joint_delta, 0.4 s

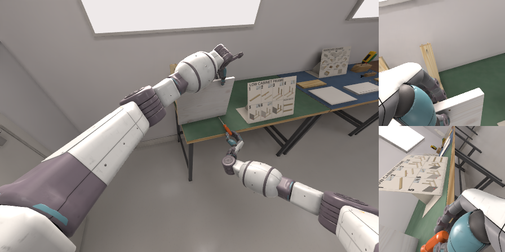R joints 43 38 -74 82 133 65 34, 762 -259 811, 95 31 -3, 30 -93 -19, 11, tips 21 41 153, 34 75 154, 9 69 154. L joints 85 -2 -64 49 33 -67 75, 953 -176 1103, 12 -33 -94, -94 -33 0, 12, tips 22 -46 151, 33 -78 154, 9 -78 154. Torso joints 554. Base. Head 2 46. Camera 127 3 1536, 70 3 -72, 4 -100 0

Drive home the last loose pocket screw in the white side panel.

R492536561577709388563489t507526491i497482493m499491496 L498498499495502501499488t502477491i498515495m499514495 B500500500
